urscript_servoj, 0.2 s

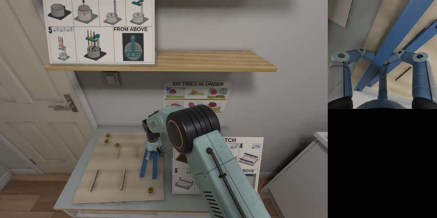R joints -27 53 79 -4 43 -62, 525 272 46, 1 0 -100, -3 100 0, 25, tips 0 -25 133, 15 11 131, -15 11 131. Torso joints 307. Base. Camera 56 211 771, 78 1 -63, 1 -100 0
servoj([-0.4663, 0.9234, 1.3767, -0.0702, 0.7501, -1.0829])
rq_move(210)
set_thumb([0.000, -0.025, 0.133])
set_index([0.015, 0.011, 0.131])
set_middle([-0.015, 0.011, 0.131])
set_torso([0.307])
set_base([0.000, 0.000, 0.0000])

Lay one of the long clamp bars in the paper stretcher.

servoj([-0.4551, 0.8938, 1.3664, -0.0666, 0.7907, -1.0026])
rq_move(236)
set_thumb([0.000, -0.017, 0.128])
set_index([0.014, 0.005, 0.129])
set_middle([-0.014, 0.005, 0.129])
